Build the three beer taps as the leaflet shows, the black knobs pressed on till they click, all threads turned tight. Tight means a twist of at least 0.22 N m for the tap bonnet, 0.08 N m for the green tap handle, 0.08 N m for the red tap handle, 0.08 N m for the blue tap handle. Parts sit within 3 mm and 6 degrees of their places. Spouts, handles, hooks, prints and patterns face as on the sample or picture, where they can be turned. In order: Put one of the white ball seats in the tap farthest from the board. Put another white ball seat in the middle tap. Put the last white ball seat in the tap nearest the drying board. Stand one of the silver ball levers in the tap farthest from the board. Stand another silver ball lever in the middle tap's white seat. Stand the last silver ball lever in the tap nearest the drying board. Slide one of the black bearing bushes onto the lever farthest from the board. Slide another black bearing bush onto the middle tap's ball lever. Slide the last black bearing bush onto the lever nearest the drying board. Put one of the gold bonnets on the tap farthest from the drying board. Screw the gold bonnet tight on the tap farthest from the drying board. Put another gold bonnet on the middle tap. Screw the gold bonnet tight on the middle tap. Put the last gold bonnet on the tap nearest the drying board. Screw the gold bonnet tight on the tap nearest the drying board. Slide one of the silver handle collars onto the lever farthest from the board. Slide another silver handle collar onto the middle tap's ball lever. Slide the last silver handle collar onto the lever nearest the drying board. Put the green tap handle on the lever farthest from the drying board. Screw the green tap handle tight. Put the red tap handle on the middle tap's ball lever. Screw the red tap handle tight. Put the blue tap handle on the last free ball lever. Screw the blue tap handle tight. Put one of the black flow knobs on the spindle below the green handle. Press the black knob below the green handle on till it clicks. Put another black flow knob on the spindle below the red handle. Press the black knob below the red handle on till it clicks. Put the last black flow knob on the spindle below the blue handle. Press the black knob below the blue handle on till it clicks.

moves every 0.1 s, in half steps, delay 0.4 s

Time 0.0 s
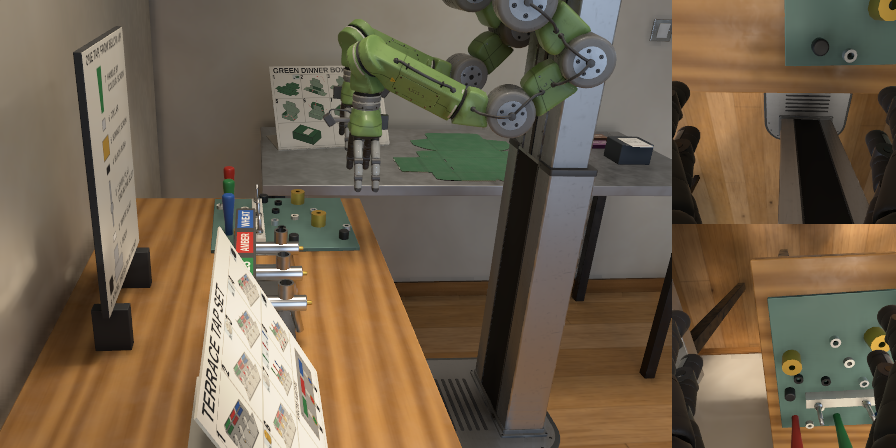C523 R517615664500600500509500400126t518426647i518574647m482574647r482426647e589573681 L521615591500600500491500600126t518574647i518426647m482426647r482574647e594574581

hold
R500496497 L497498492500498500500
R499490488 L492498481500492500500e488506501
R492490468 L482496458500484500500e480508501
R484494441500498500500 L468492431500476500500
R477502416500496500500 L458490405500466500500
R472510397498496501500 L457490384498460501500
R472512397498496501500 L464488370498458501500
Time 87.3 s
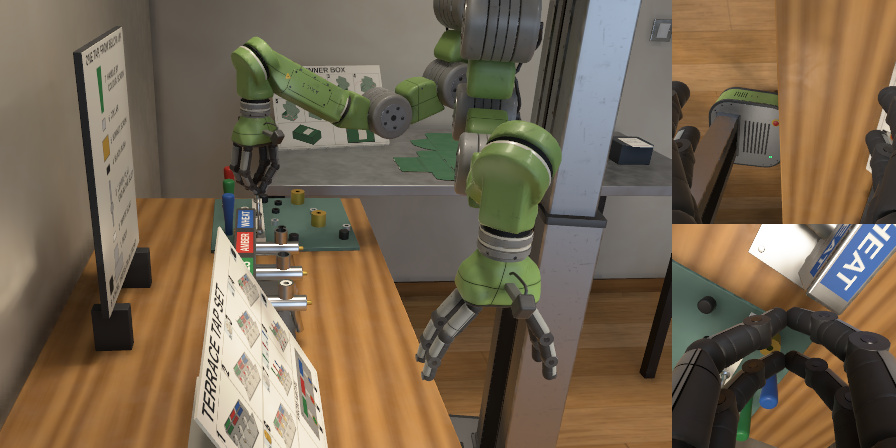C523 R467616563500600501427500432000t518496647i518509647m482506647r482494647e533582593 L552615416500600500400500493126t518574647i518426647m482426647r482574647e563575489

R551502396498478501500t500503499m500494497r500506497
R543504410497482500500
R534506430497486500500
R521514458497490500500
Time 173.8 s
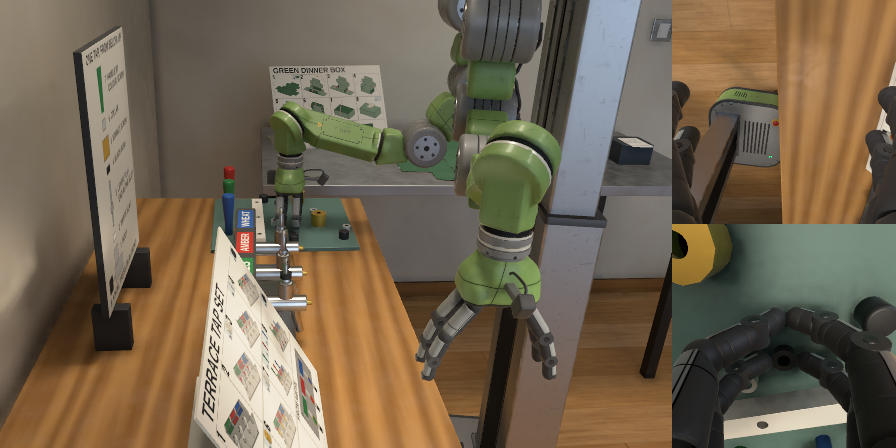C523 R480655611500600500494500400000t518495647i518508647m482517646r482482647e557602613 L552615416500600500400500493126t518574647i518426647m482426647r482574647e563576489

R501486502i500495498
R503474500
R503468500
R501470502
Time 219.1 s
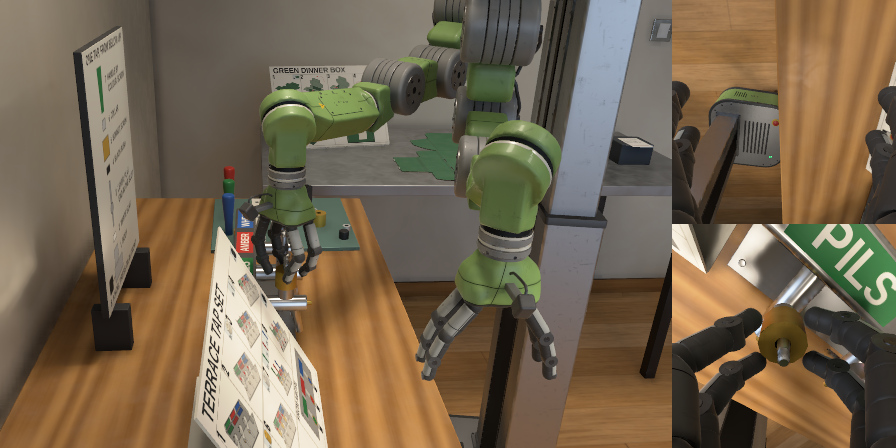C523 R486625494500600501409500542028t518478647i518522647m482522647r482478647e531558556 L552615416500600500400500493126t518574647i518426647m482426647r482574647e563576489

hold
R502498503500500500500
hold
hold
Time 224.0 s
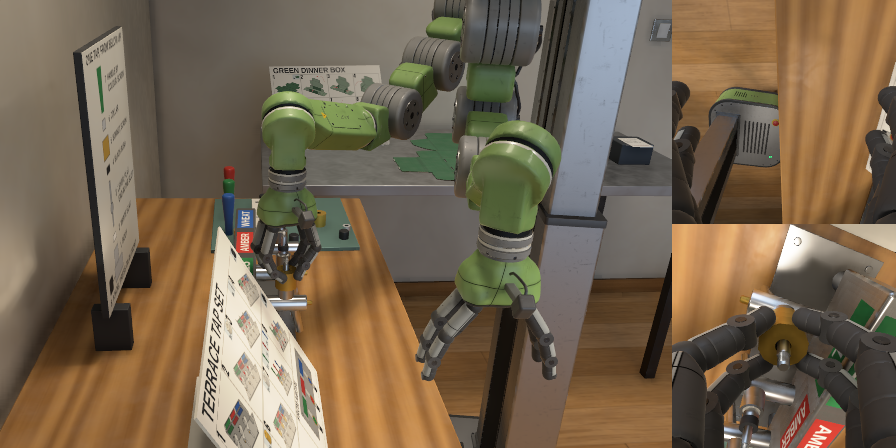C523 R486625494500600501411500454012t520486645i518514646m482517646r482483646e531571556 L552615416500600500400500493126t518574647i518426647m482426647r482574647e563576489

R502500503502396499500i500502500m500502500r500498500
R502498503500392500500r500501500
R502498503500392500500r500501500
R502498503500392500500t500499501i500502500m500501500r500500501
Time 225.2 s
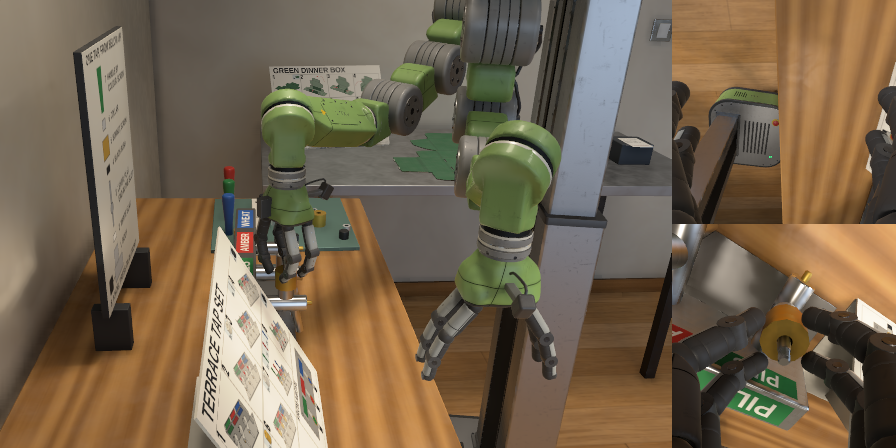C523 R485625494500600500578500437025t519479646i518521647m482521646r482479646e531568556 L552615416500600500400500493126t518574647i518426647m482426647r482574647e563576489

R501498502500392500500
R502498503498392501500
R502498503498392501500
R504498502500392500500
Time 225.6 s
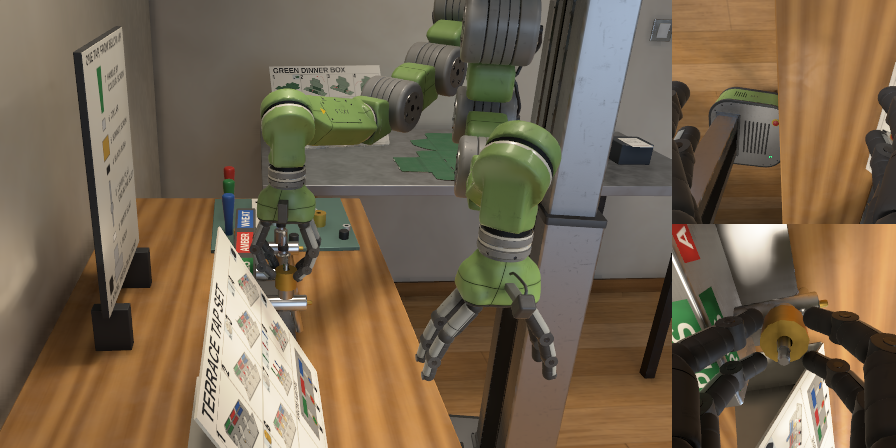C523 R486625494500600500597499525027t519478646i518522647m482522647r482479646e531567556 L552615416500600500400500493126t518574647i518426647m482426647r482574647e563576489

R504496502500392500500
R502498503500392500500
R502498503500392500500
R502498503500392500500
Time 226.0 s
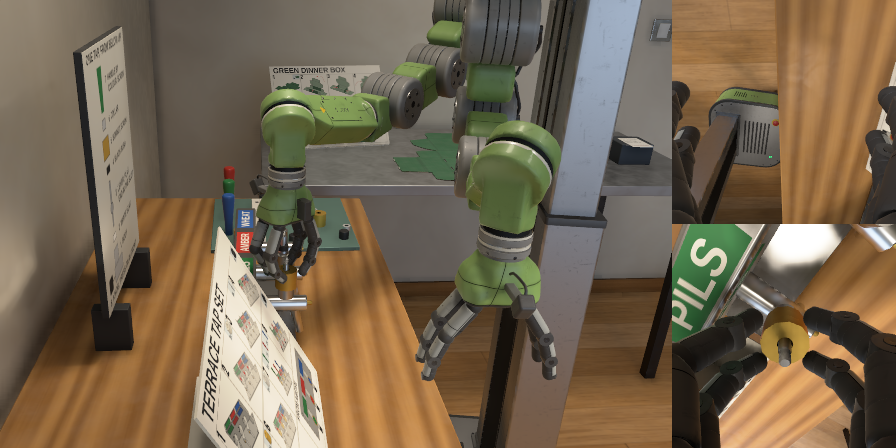C523 R486625494500600500556500583027t519478646i518522647m482522647r482479646e531565556 L552615416500600500400500493126t518574647i518426647m482426647r482574647e563576489

R502498503500392500500
R501498502500394500500
R501498502500392500500
R502498503499392498500
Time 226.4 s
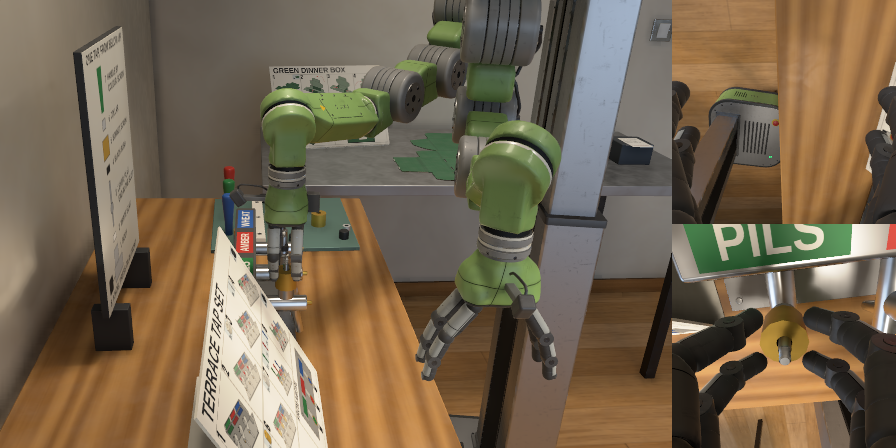C523 R486624494500600501478499597027t519478646i518522647m482522647r482479646e531562556 L552615416500600500400500493126t518574647i518426647m482426647r482574647e563576489

R504500502499392498500
R502502503500400500500
R502500503498438501500
hold
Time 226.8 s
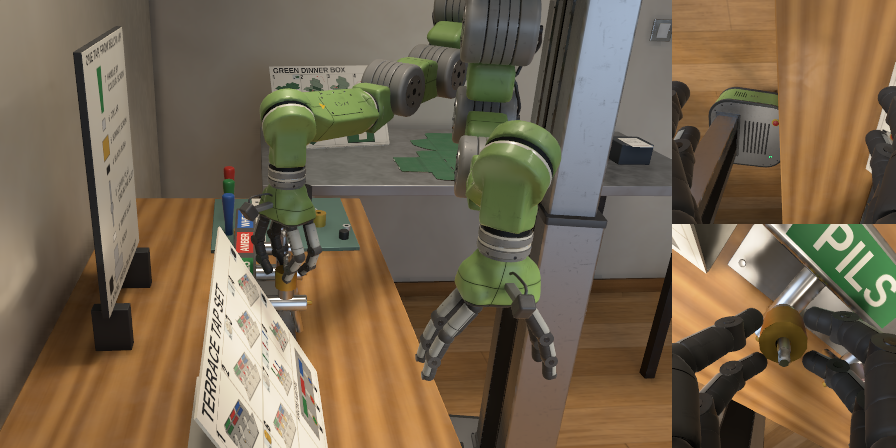C523 R486624494500600501413500550027t519478646i518522647m482522647r482479646e531559556 L552615416500600500400500493126t518574647i518426647m482426647r482574647e563576489

R502500503500498500500
hold
R501498502500500500500
hold
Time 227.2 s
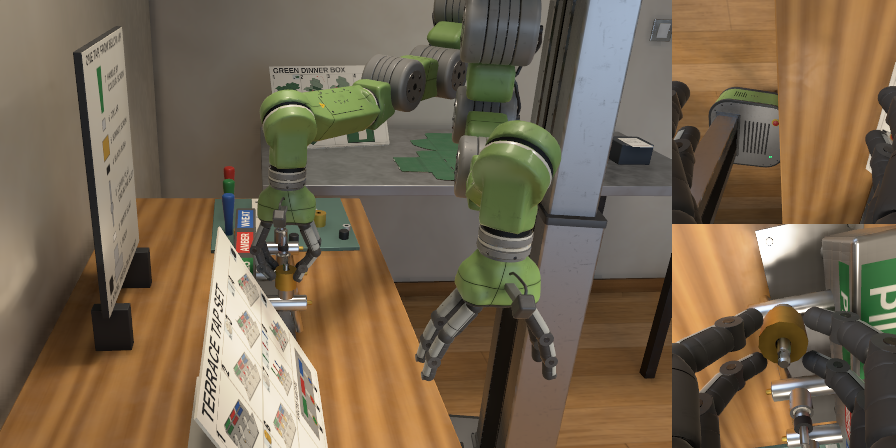C523 R486625494500600500400500504027t519478646i518522647m482522647r482479646e531558557 L552615416500600500400500493126t518574647i518426647m482426647r482574647e563576489

Rt500502500i500497500m500496500r500502500
Rt500504500i500495500m500494500r500504500
Rt500504500
R504498502500502500500t500504500i500495500m500494499r500504500
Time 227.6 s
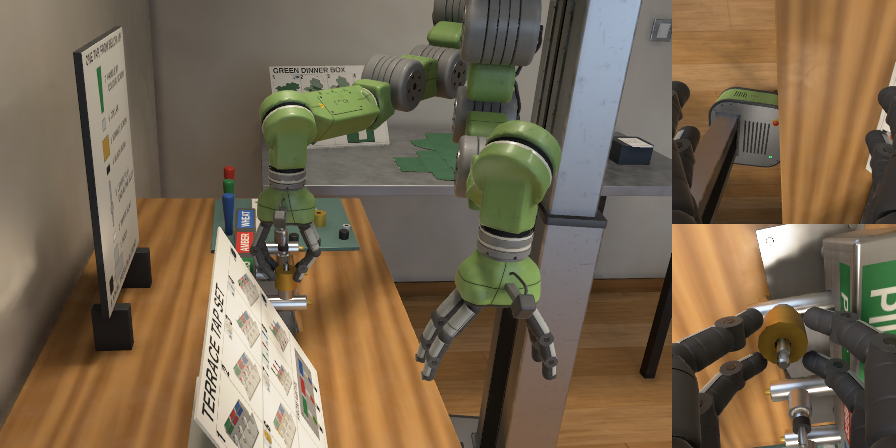C523 R486625494500600500400500504027t519478646i518522647m482522647r482479646e531557556 L552615416500600500400500493126t518574647i518426647m482426647r482574647e563576489

R504498502500510500500t500504500i500495500m500494500r500499500
R502498503500546500500t500505500i500495500m500499500r500499500
R502498503500586500500t500503499i500495498m500493498r500506499
R502500503500606500500t500508496i500488494m500484493r500516494
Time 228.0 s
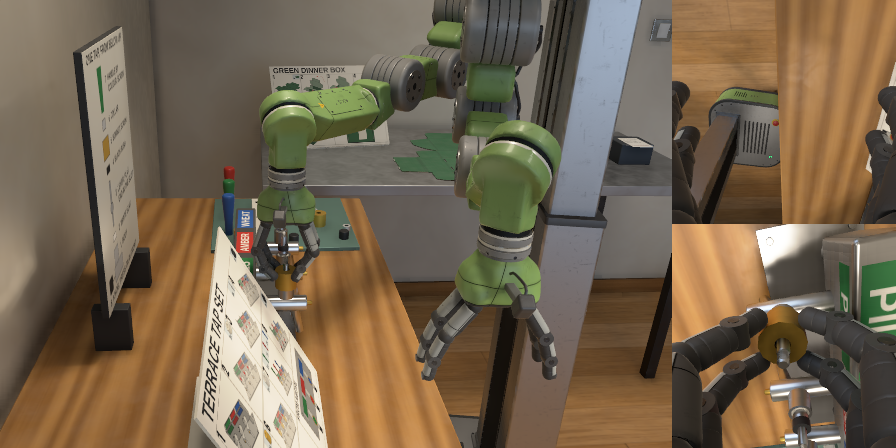C523 R486625494500600500400500505019t519482646i518517647m482517647r482482646e531557556 L552615416500600500400500493126t518574647i518426647m482426647r482574647e563576489

R502500503500608500500t500513494i500481491m500477489r500522491
R504498502501608502500t500513494i500481490m500476488r500522490
R504498502501608502500m500477489
R504498502498608501500
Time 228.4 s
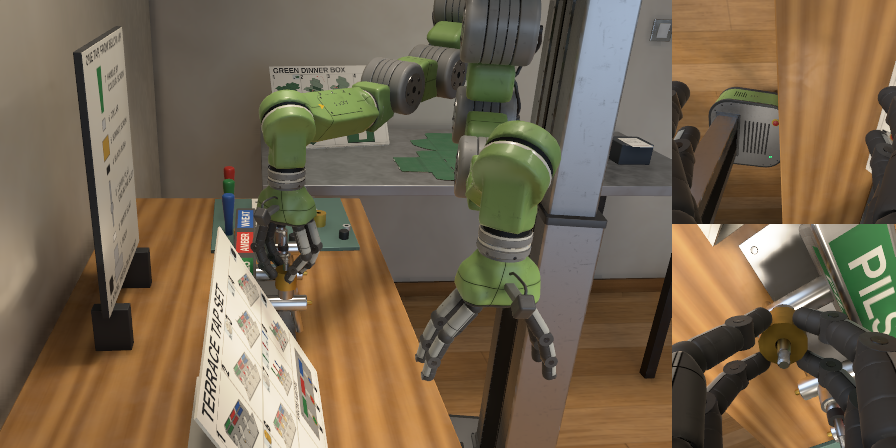C523 R486625494500600500417500556011t519485646i518513646m482516647r482483646e531560556 L552615416500600500400500493126t518574647i518426647m482426647r482574647e563576489

R504498502498608501500t499510496i500482492r500522491
R503498500500608500500
R503498500500608500500
R503498500500608500500
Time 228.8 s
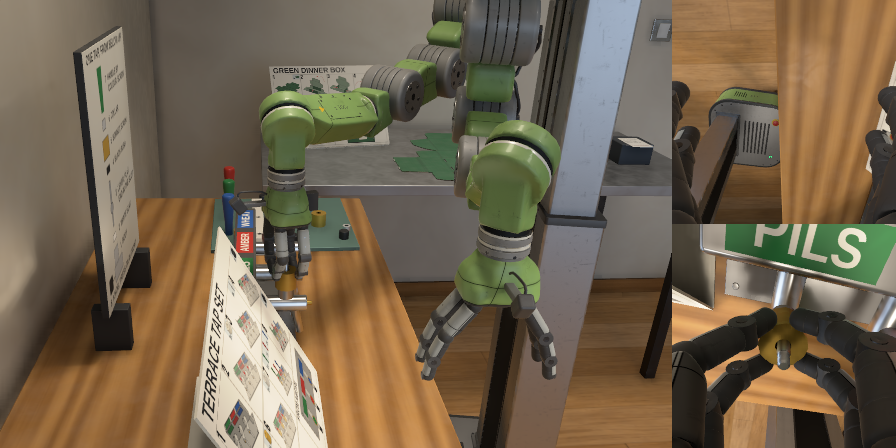C523 R486625494500600500485500599007t519488645i518512645m482515646r482484646e531563556 L552615416500600500400500493126t518574647i518426647m482426647r482574647e563576489

R503498500500610500500
R503498500500608500500
R502498499500608500500
R502498499500608500500
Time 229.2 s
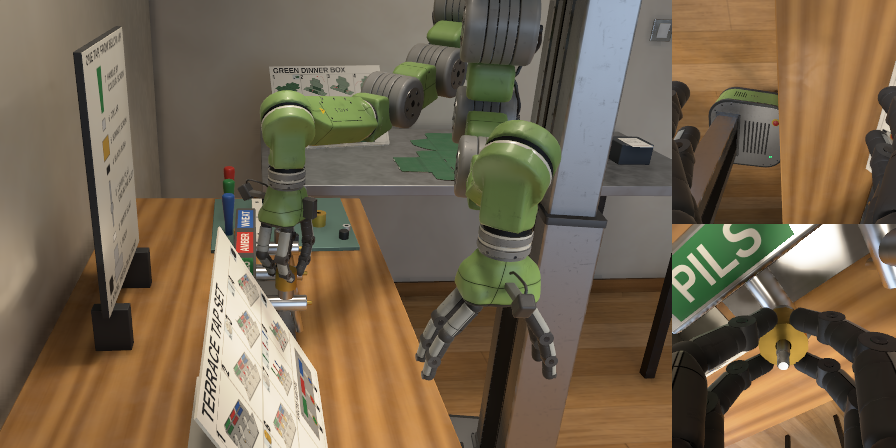C523 R486625494500600500570500571007t519488645i518512645m482515646r482484646e531566557 L552615416500600500400500493126t518574647i518426647m482426647r482574647e563576489

R502496499500608500500
R500498500500608500500
R500498500501608502500
R500496500501608502500
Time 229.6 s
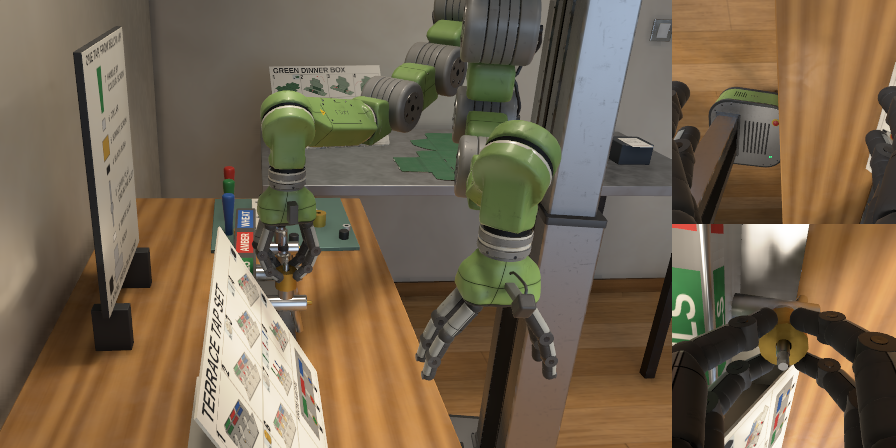C523 R486625494501600500600499507007t519488645i518512645m482515646r482484646e531568556 L552615417500600500400500493126t518574647i518426647m482426647r482574647e563576489

R500498500498608501500
R498498501498608501500
R498498501500608500500
R498498501500608500500
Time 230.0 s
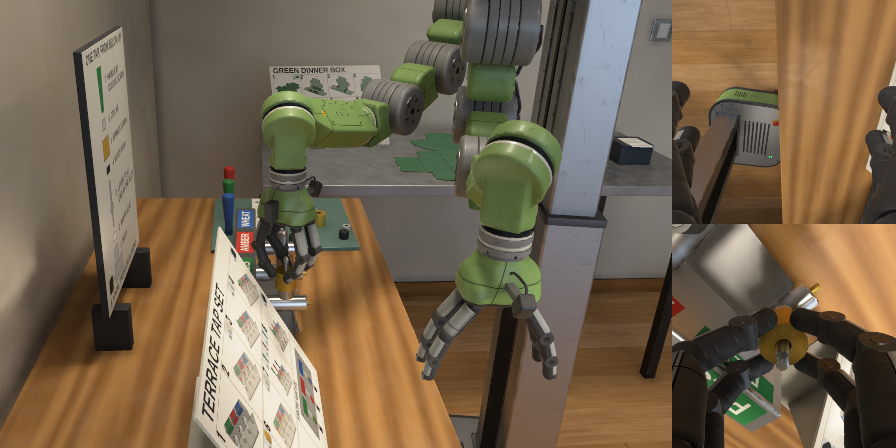C523 R486625494500600501573500432007t519488645i518512645m482514646r482484646e531569556 L552615416500600500400500493126t518574647i518426647m482426647r482574647e563576489

R500498503498608501500
R500498503500610503500
R500498503500610500500t499509496r501522490
R500498503500608500500
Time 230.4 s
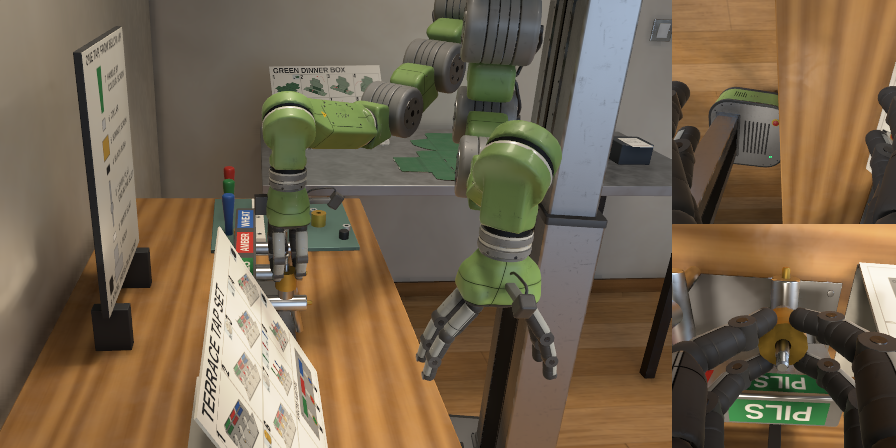C523 R486625494500600500489500401007t519488645i518512645m482514646r482484646e531570556 L552615416500600500400500493126t518574647i518426647m482426647r482574647e563576489

R501498504500600500500
R501498504500562500500
R501498504500522500500
hold
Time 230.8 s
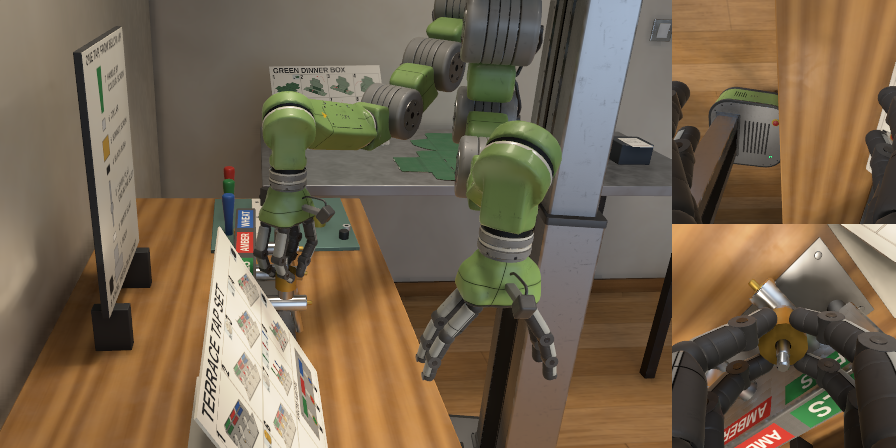C523 R486625493500600500426500433007t519488645i518512645m482514646r482484646e531571556 L552615416500600500400500493126t518574647i518426647m482426647r482574647e563576489

hold
Rt499507497i501486494m501483493r501517493
Rt500502499i500495498m500494498r500506498
R501494504t500499500i500501500m500501500r500499500
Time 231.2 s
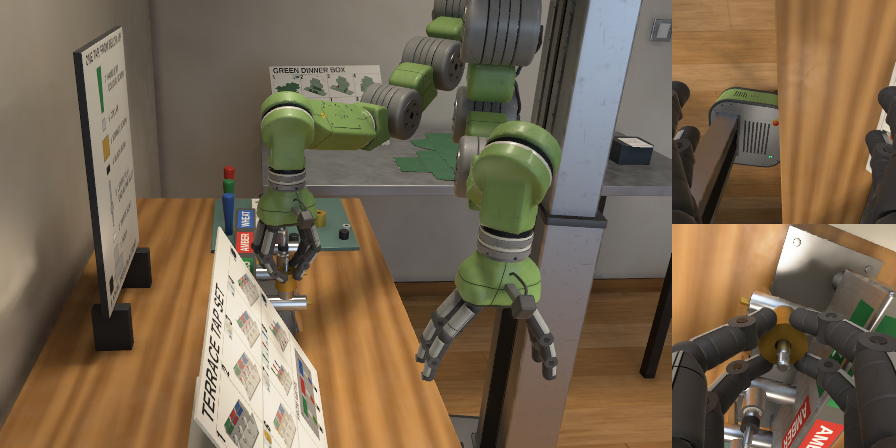C523 R486625493500600500410500456008t519488645i518512645m482515646r482483646e531571556 L552615416500600500400500493126t518574647i518426647m482426647r482574647e563576489

R501492504498498501500t500499500m500501500r500499500
R502490503498496501500t500498500i500502500m500501500r500498500
R502492503501490502500t500498500i500502500m500502500r500498500
R502494503501454502500t500495500i500506500m500505500r500496500
R502498503500412500500t499494500i500507500
R502500503500394500500t499495501m500504500
R502500503500392500500
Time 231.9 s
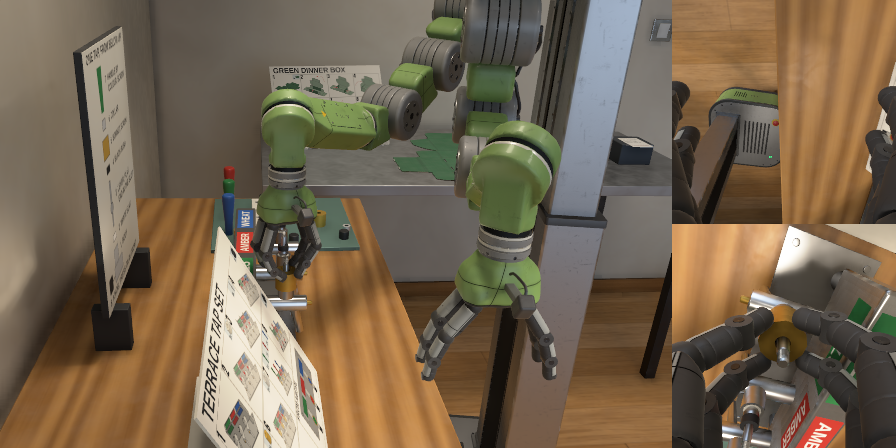C523 R486624494500600500411500454013t519485645i518515646m482516647r482482646e531571556 L552615416500600500400500493126t518574647i518426647m482426647r482574647e563576489

R504498502500394500500i500501501
R501498502500394500500
R502500503500392500500t500499500
R502498503500392500500
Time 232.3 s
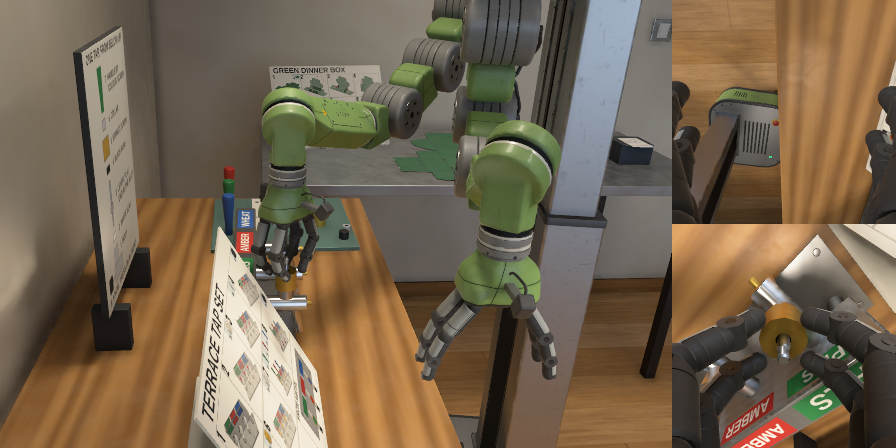C523 R486624494500600500466500406026t519479646i518521646m482521647r482478646e531570556 L552615416500600500400500493126t518574647i518426647m482426647r482574647e563576489

R504498502500392500500
R503498500500392500500
R502500503500392500500
R502498503500394500500
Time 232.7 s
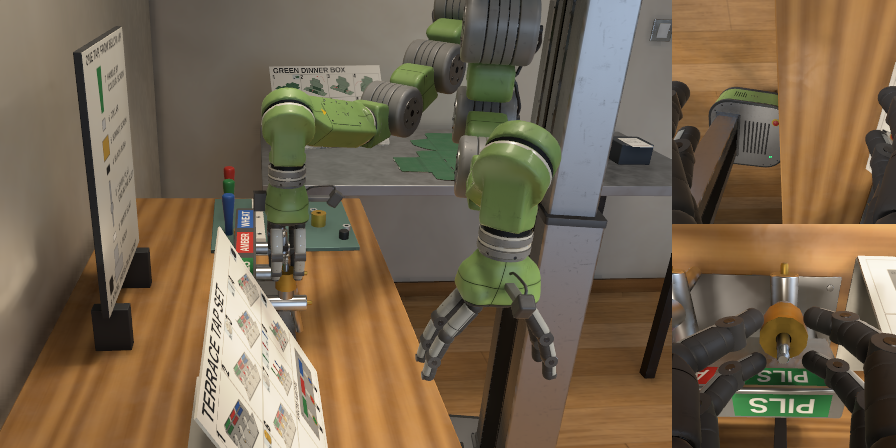C523 R486624494500600500536500407027t519478646i518522647m482522647r482478646e531570556 L552615416500600500400500493126t518574647i518426647m482426647r482574647e563576489

R502498503500394500500
R502498503500392500500
R502498503500392500500
R501498502500392500500
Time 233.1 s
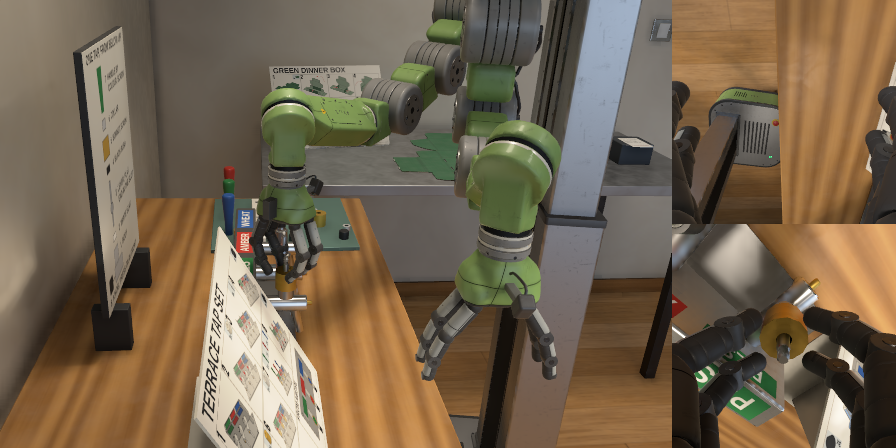C523 R486624494500600500596500472028t519478646i518522647m482522647r482478646e531568556 L552615416500600500400500493126t518574647i518426647m482426647r482574647e563576489

R504500502500392500500
R504498502498392501500
R502498503498392501500
R502500503500394500500
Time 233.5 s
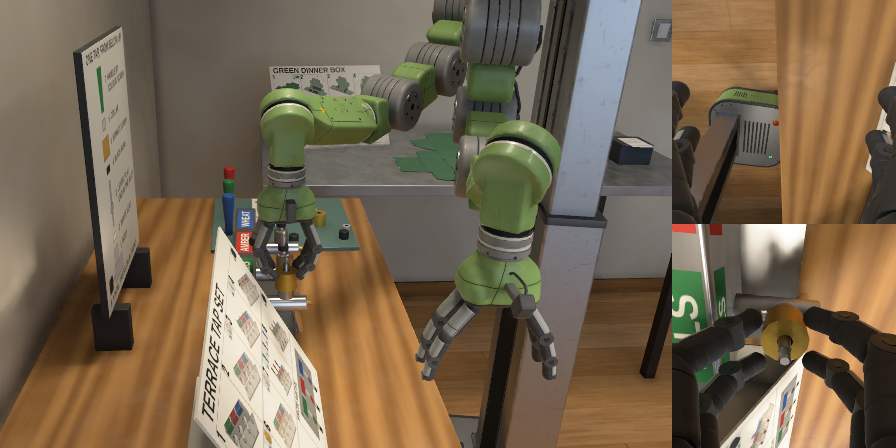C523 R486624494501600500591499542028t519478646i518522647m482522647r482478646e531566556 L552615416500600500400500493126t518574647i518426647m482426647r482574647e563576489

R502504503500394500500
R501508502500400500500
R501506502500438500500
R502500503500478500500
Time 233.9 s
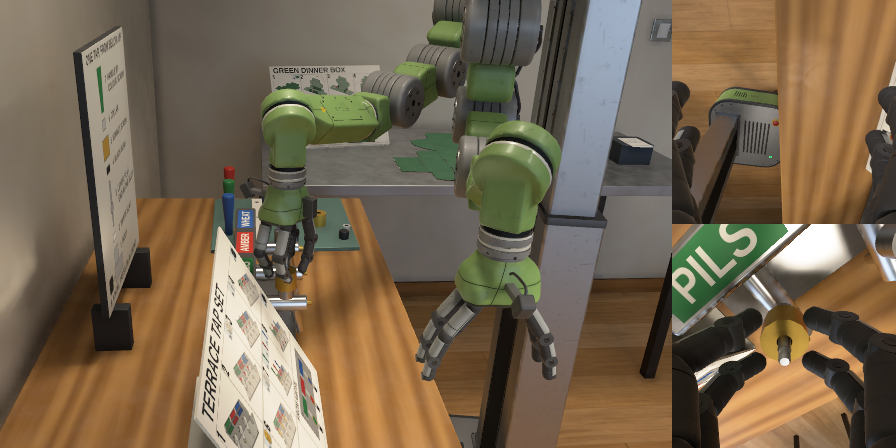C523 R486625494500600500521500598028t519478646i518522647m482522647r482478646e531564556 L552615416500600500400500493126t518574647i518426647m482426647r482574647e563576489

R502498503
hold
Rt500502500i500497500m500497500r500502500
Rt500505500i500494500m500495500r500504500
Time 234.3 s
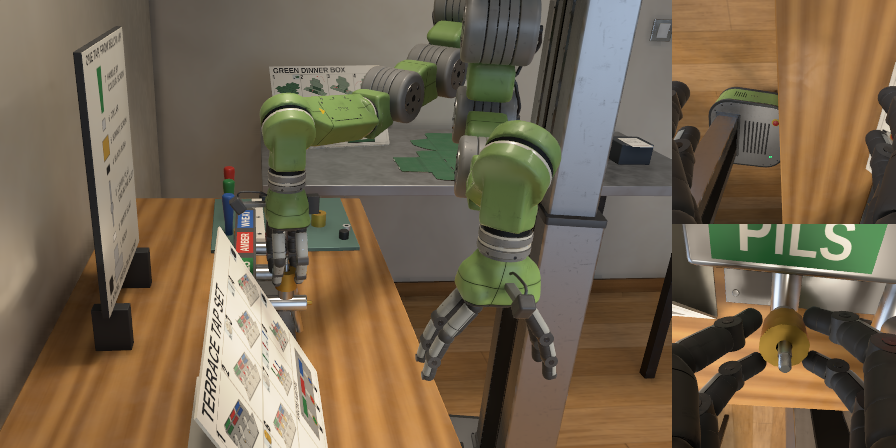C523 R486626494500600501474499596028t519478646i518522647m482522647r482478646e531563556 L552615416500600500400500493126t518574647i518426647m482426647r482574647e563576489

R502498503498502501500m500495500
Rt500505500i500494500m500495500r500504500
R502498503500510500500t500505501i500494500m500494500r500504501
R503498500500548500500t500505500i500499499m500497499r500504500
R503498500500588500500t500505498i500492497m500491497r500507498
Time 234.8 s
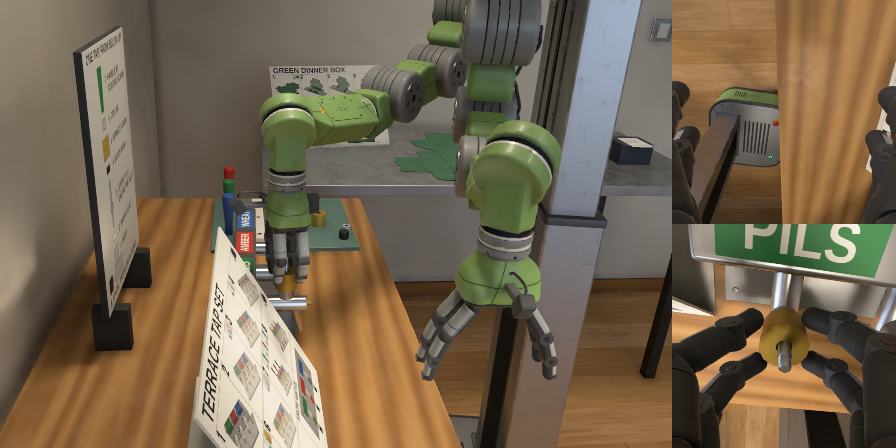C523 R486626494500600501473499596021t519481646i518518647m482519647r482480646e531563556 L552615416500600500400500493126t518574647i518426647m482426647r482574647e563576489

R502498503500606500500t500515492i500476488m500475488r500522490
R502498503500608500500t500525485i500462477m500461476r500535479
R503498500498610501500t499527484i500460474m500459473r500538476
R502496499498610501500i500463475m500461474
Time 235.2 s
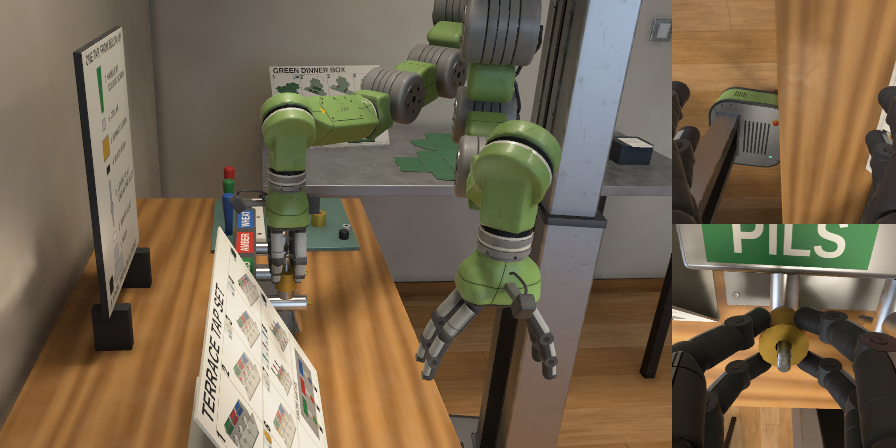C523 R486626494500600500509500600014t519485647i518515647m482517647r482483647e531564556 L552615416500600500400500493126t518574647i518426647m482426647r482574647e563576489

R502494499500610500500t498520488m500461475
R502494499500610500500
R500494500501610502500
R500494500501610502500
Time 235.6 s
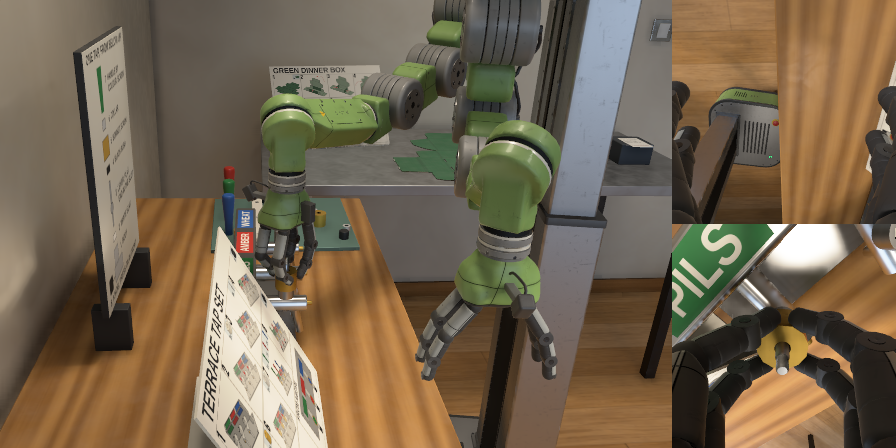C523 R486627494500600500573500569002t520492643i518511645m482514646r482485646e531567557 L552615417500600500400500493126t518574647i518426647m482426647r482574647e563576489

R500494500501610502500
R498494501500602500500
R498494501500562500500
R498494501501522502500
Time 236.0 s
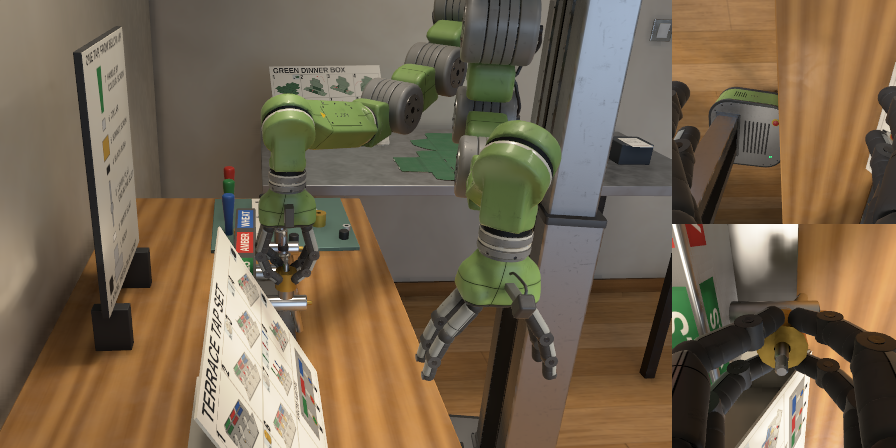C523 R486627494501600500600499492001t521493643i518511645m482513646r482484646e531569557 L552615416500600500400500493126t518574647i518426647m482426647r482574647e563576489

hold
hold
R498494501500536500500
R498494501500574500500
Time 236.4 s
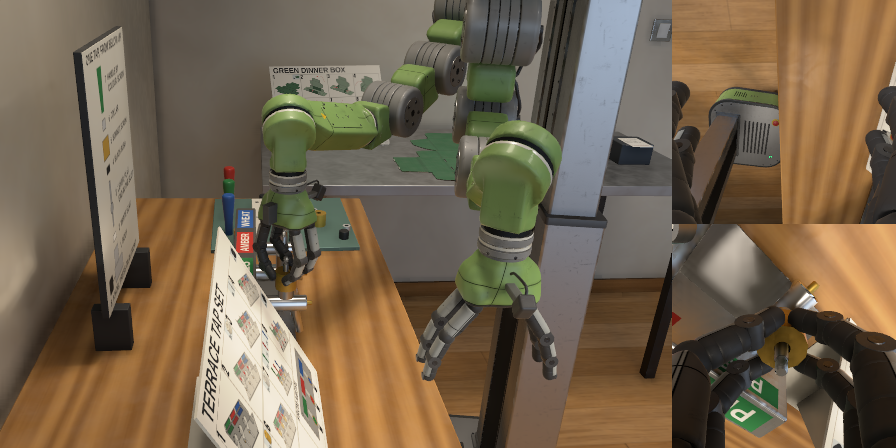C523 R486627494500600500578500437001t521494643i518511645m482513646r482484646e531570556 L552615416500600500400500493126t518574647i518426647m482426647r482574647e563576489

R498494501500588500500
R497494502500590500500
R498494504500590500500
R498494504500590500500
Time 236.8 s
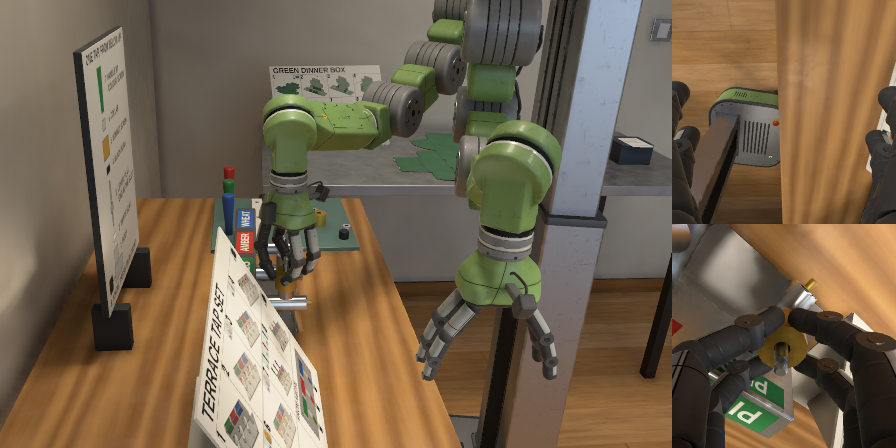C523 R486627494500600500564500423001t521494643i518511645m482513646r482484646e531570556 L552615416500600500400500493126t518574647i518426647m482426647r482574647e563576489

R498494504500590500500
R499494506500584500500
R501494504500554500500
hold
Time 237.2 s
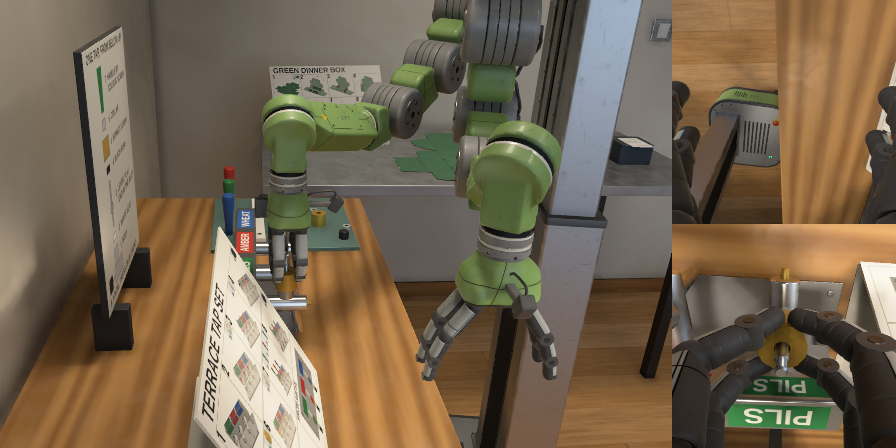C523 R486627493500600500502500400001t521493643i518511645m482513646r482484646e531571556 L552615416500600500400500493126t518574647i518426647m482426647r482574647e563576489

hold
hold
Rt498516491i500467479m500465479r500535480
R501492504t499504498i500483491m500481491r500520491
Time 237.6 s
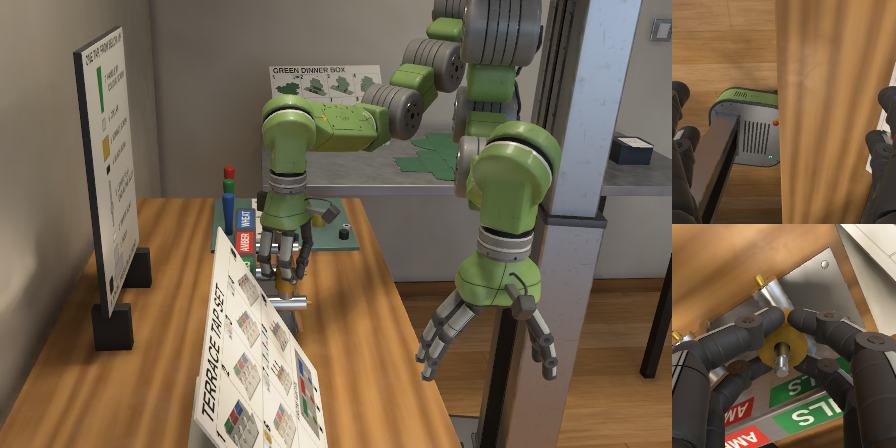C523 R486627493500600500457500410001t521493643i518510645m482513646r482484646e531571556 L552615416500600500400500493126t518574647i518426647m482426647r482574647e563576489

R501490504t499489503i500504500m500501499r500500499
R501486504t499484504i500512502m500509501r500493501
R501482504t498483503i500514501m500510500r500492500
R501476504t498487502i500513501m500510501r500492501
R504466505500502500500t498496500i500506500m500504500r500496500
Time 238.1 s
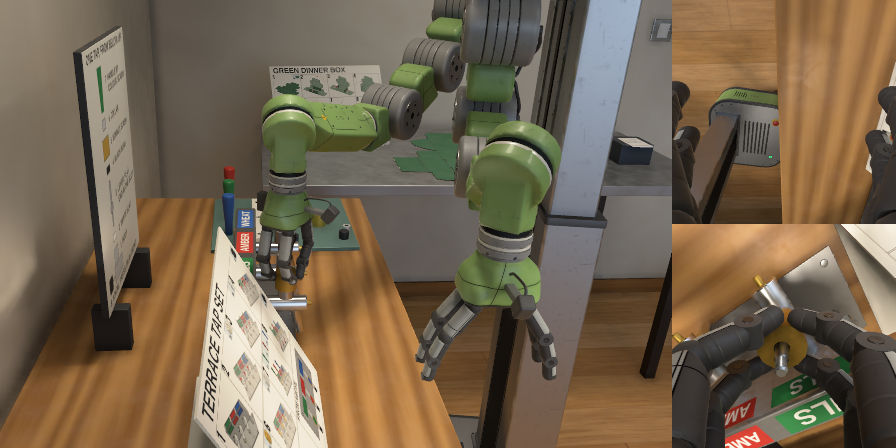C523 R486626493500600500457500410004t521491644i518511645m482515646r482484646e531571556 L552615416500600500400500493126t518574647i518426647m482426647r482574647e563576489

R502450503t499501500i500501500r500499500
R504430505t499503500i500498500m500498500r500501500
R507420515
R513442538i500498500m500499500r500501500
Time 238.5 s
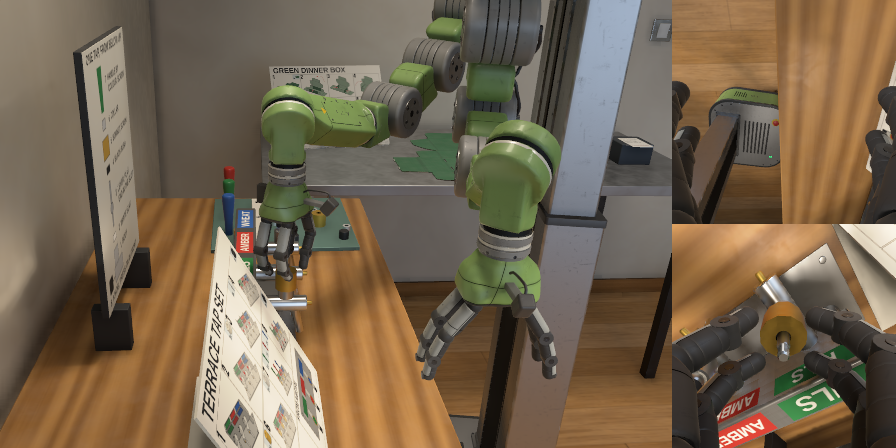C523 R486621494500600500455500411036t519473647i518526647m482525647r482476647e531570556 L552615417500600500400500493126t518574647i518426647m482426647r482574647e563576489

R520474564t500501500
R527506589
R530526606
R533536616
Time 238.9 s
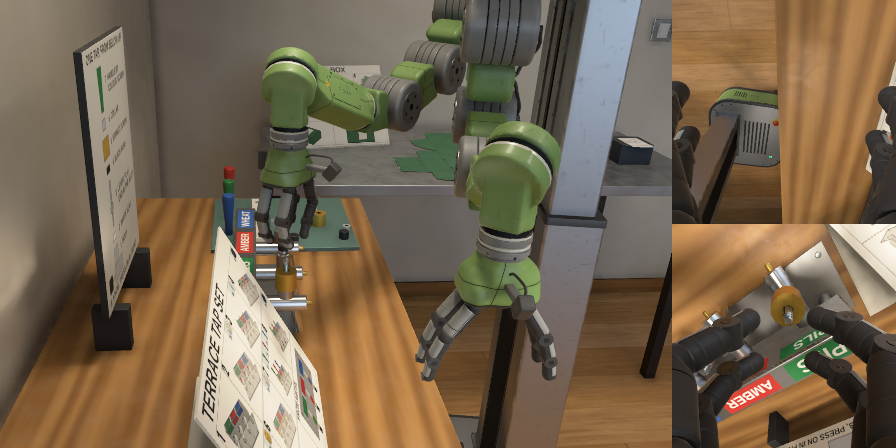C523 R487607497500600499455499411031t518476647i518524647m482523647r482476647e531568557 L552615416500600500400500493126t518574647i518426647m482426647r482574647e563576489

R534538621
R533540622
R528540623
R523540622
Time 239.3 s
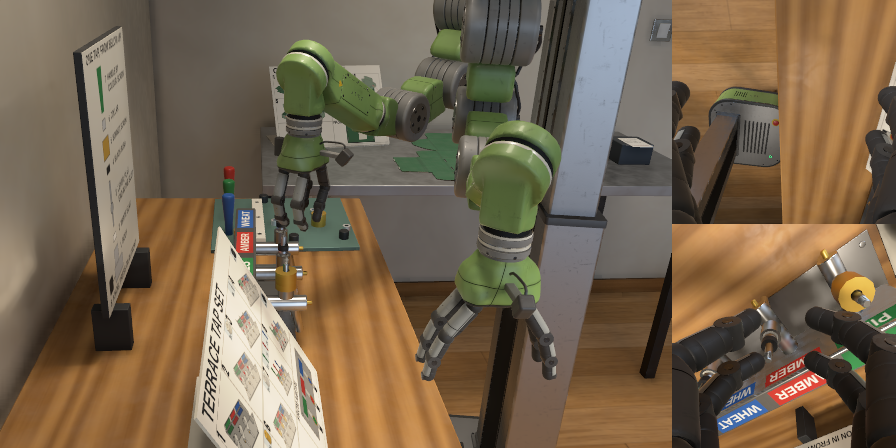C523 R493611519499600499455499411030t518477647i518523647m482523647r482477647e539577574 L552615416500600500400500493126t518574647i518426647m482426647r482574647e563576489

R517542624
R512542625
R510542625
R506542627
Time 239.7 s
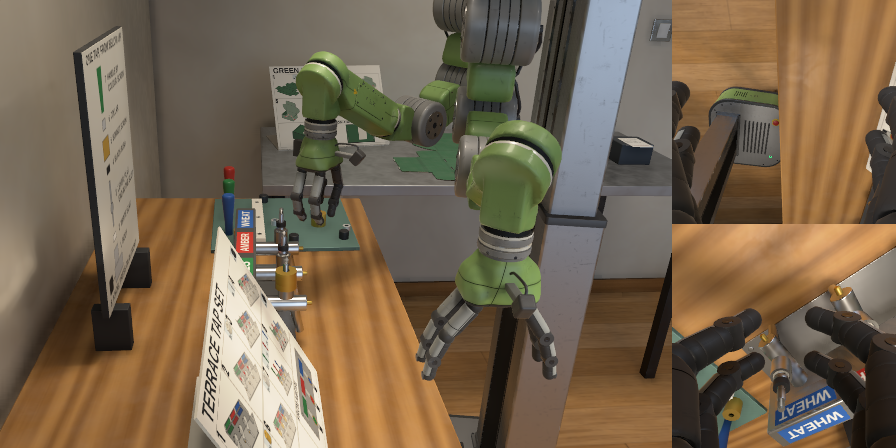C523 R499620548499600499455499411030t518477647i518523647m482523647r482477647e552585594 L552615416500600500400500493126t518574647i518426647m482426647r482574647e563576489

R504542627
R501542624
R500544625
R495544626
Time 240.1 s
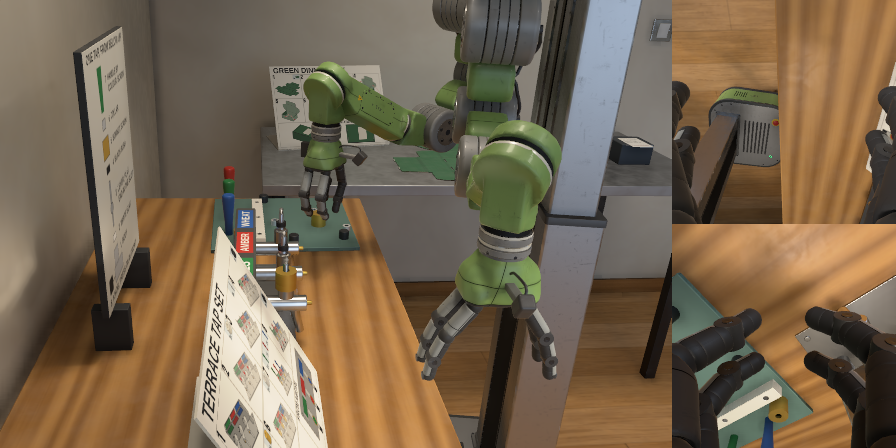C523 R500628572500600499455499411030t518477647i518523647m482523647r482477647e563592608 L552615416500600500400500493126t518574647i518426647m482426647r482574647e563576489

R494542625
R494538615
R493534600
R494526573
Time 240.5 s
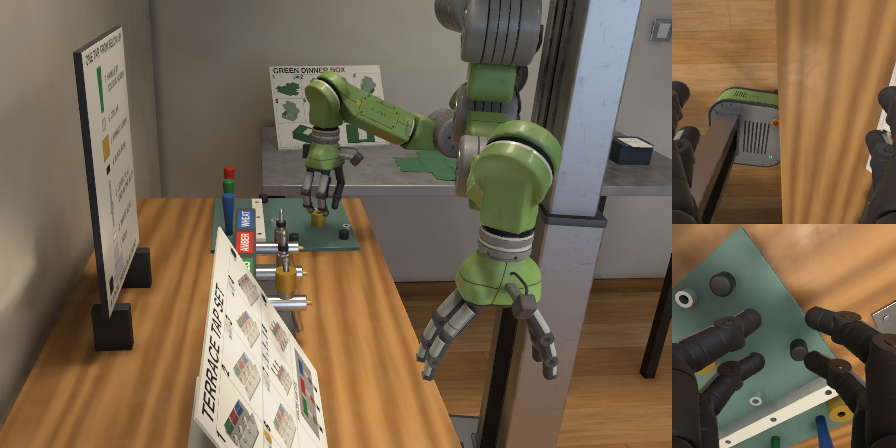C523 R500637598500600499455499411030t518477647i518523647m482523647r482477647e572596614 L552615416500600500400500493126t518574647i518426647m482426647r482574647e563576489

R498516545
R500508523
hold
hold
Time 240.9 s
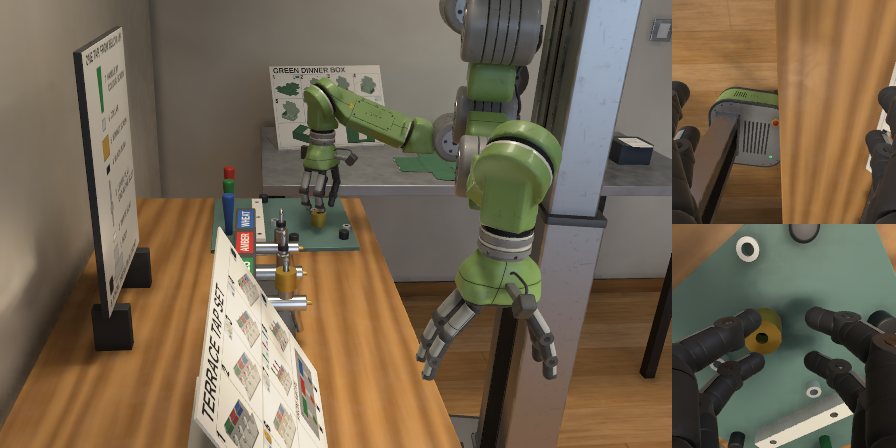C523 R498644620500600499455499411030t518477647i518523647m482523647r482477647e573598614 L552615416500600500400500493126t518574647i518426647m482426647r482574647e563576489

hold
hold
hold
hold
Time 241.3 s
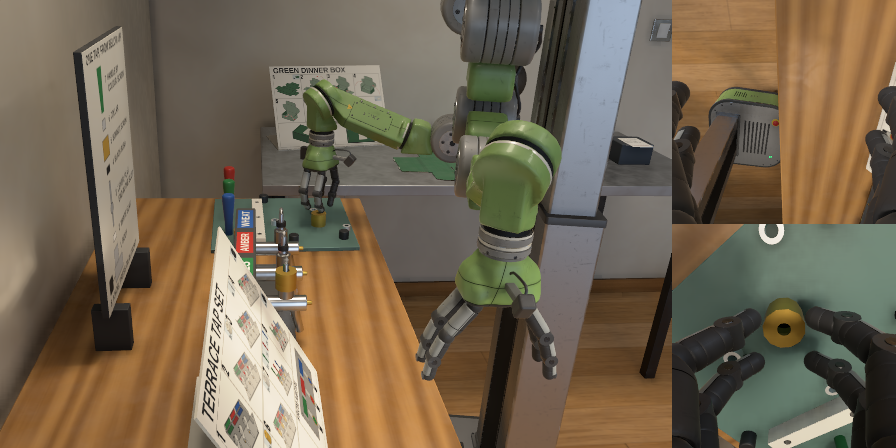C523 R498645622500600500455500411030t518477647i518523647m482523647r482477647e573599614 L552615416500600500400500493126t518574647i518426647m482426647r482574647e563576489

hold
R501514502
R501528502
R501528502
R501522502
R501514502
hold
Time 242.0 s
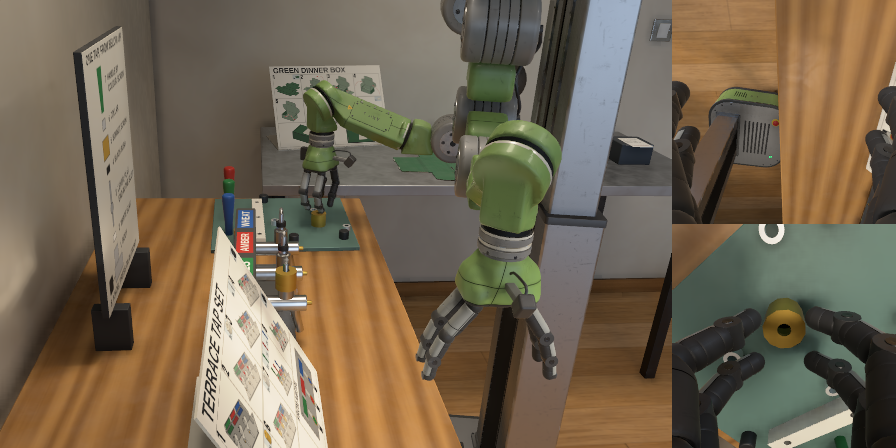C523 R498647622500600500455500411030t518477647i518523647m482523647r482477647e573600614 L552615416500600500400500493126t518574647i518426647m482426647r482574647e563576489

hold
hold
Rt500506500i500495500m500495500r500505500
hold
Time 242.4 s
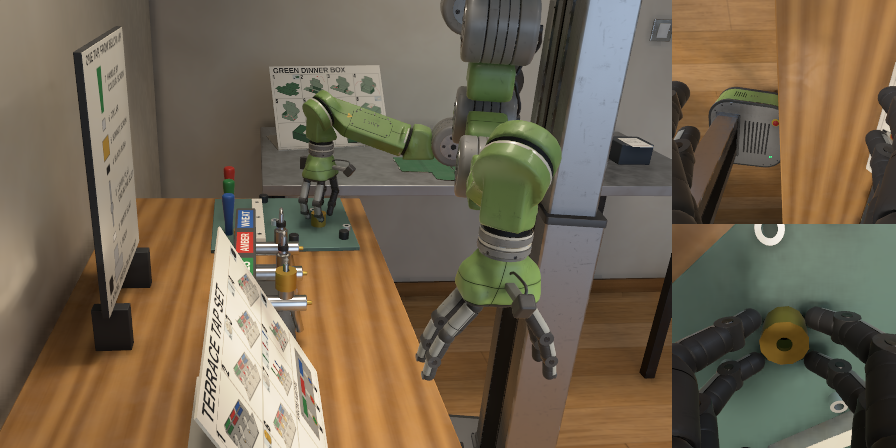C523 R498651622500600500455500411030t518477647i518523647m482523647r482477647e573601614 L552615416500600500400500493126t518574647i518426647m482426647r482574647e563576489

Rt500506500i500495500r500505500
Rt500506500i500495500m500495500r500505500
Rt500506500i500495500m500495500r500505500
Rt500500499i500494500m500500499r500502500
Rt500506497i500492497m500491497r500508497
